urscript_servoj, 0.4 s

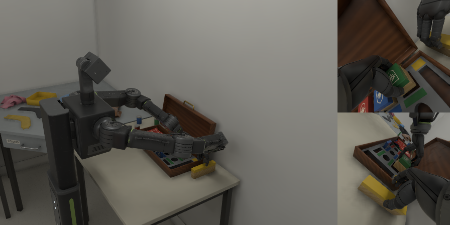R joints 84 45 -103 62 133 -66 -87, 572 -255 80, 0 0 -100, 0 100 0, 47, tips 12 10 105, 17 69 105, 3 69 105, -11 69 102, -23 72 92. L joints 85 1 -103 77 49 -69 86, 571 -96 88, 0 0 -100, -100 4 0, 49, tips 13 -10 104, 18 -71 105, 2 -71 105, -11 -71 102, -23 -67 92. Torso joints 713. Base. Camera -394 -1358 1048, 50 75 -42, 84 -55 2
servoj([1.4715, 0.7805, -1.8023, 1.0883, 2.3268, -1.1497, -1.5160]) # right
rq_move(106) # right
set_thumb([0.012, 0.010, 0.105]) # right
set_index([0.017, 0.069, 0.105]) # right
set_middle([0.003, 0.069, 0.105]) # right
set_ring([-0.011, 0.069, 0.102]) # right
set_little([-0.023, 0.072, 0.092]) # right
servoj([1.4789, 0.0224, -1.8024, 1.3387, 0.8593, -1.2078, 1.5033]) # left
rq_move(100) # left
set_thumb([0.013, -0.010, 0.104]) # left
set_index([0.018, -0.071, 0.105]) # left
set_middle([0.002, -0.071, 0.105]) # left
set_ring([-0.011, -0.071, 0.102]) # left
set_little([-0.023, -0.067, 0.092]) # left
set_torso([0.713])
set_base([0.000, 0.000, 0.0000])

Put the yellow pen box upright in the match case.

servoj([1.4462, 0.7739, -1.7959, 1.0688, 2.3264, -1.1430, -1.5365]) # right
set_ring([-0.011, 0.070, 0.102]) # right
servoj([1.4686, 0.0154, -1.8062, 1.3287, 0.8507, -1.2028, 1.5069]) # left
rq_move(147) # left
set_thumb([0.013, -0.028, 0.102]) # left
set_index([0.017, -0.060, 0.104]) # left
set_middle([0.002, -0.067, 0.104]) # left
set_ring([-0.010, -0.069, 0.102]) # left
set_base([0.000, 0.000, -0.0002])
